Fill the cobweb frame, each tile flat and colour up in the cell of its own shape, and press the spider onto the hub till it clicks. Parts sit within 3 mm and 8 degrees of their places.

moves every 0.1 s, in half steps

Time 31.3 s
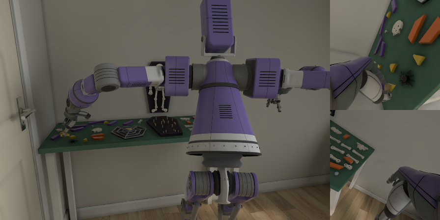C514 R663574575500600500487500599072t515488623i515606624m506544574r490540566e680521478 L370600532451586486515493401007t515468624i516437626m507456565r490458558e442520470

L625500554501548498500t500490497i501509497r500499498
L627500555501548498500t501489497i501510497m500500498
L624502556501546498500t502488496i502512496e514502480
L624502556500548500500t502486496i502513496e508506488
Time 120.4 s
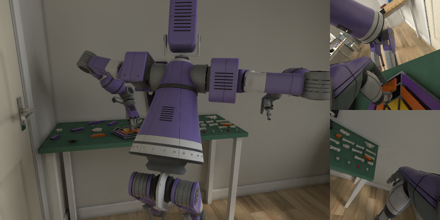C514 R633574535500600500512500599072t515488623i515606624m506544574r490540566e626521436 L451603557500600500451500587009t515471624i516438625m507455563r490457556e400508544

hold
hold
L502510501501504498500
L504520502
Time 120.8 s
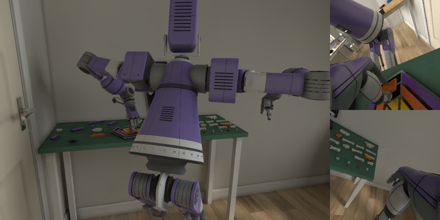C514 R633574535500600500512500599072t515488623i515606624m506544574r490540566e626521436 L451605557501600500453500588009t515471624i516438625m507455563r490457556e400510545

L502522501
L499518502500502500500t501488497i501510497
L499512502t500496499i500503499
Lt500501500i500499500
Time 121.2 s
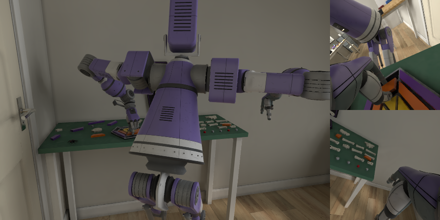C514 R633574535500600500512500599072t515488623i515606624m506544574r490540566e626521436 L452608558500600500454500589010t515471624i515437626m507455563r490457556e401513546

Lt500502500
Lt500503500i500499500
hold
L500500500
L500494500507500503500t499504501
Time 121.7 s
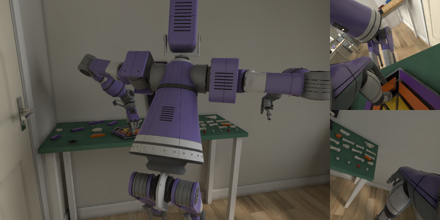C514 R633574535500600500512500599072t515488623i515606624m506544574r490540566e626521436 L452608558500600501454500589011t515471624i515435626m507456563r490457556e401513546

L500488500513500506500t499504501
L496490505511500505500t499504501
L492496512t500503500e498502495
L493500515t500499500i500499500m500500502r500501504
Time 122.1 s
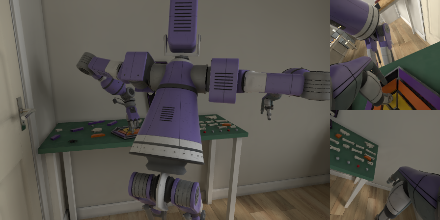C514 R633574535500600500512500599072t515488623i515606624m506544574r490540566e626521436 L451606560497600507454493588015t515475625i515435626m507456563r490457556e400510544

L494498513t500497500m500503504r500502506
L499492508m500501507r500502506
L505484504m500500505r500501505
L515478507m500500504
